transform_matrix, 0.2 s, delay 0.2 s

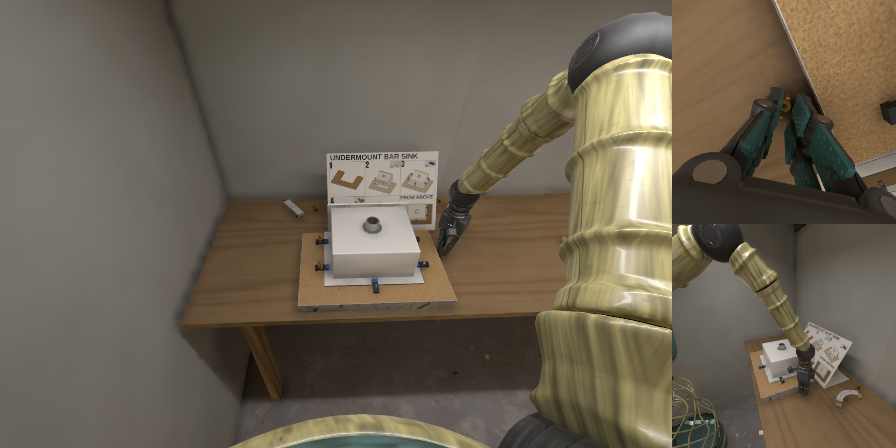R 676 -625 883, 0 -1 -100, 87 49 0, 14. Base. Head -19 41. Camera 131 -29 1609, 71 -24 -66, -32 -95 0
matrix: -0.488 0.873 -0.001 0.676 0.873 0.488 -0.007 -0.625 -0.006 -0.005 -1.000 0.883; gripper: 0.014
base: 0.000 0.000 0.000
head: -0.329 0.720

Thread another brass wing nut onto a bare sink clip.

matrix: -0.488 0.873 0.000 0.676 0.873 0.488 -0.007 -0.625 -0.006 -0.003 -1.000 0.869
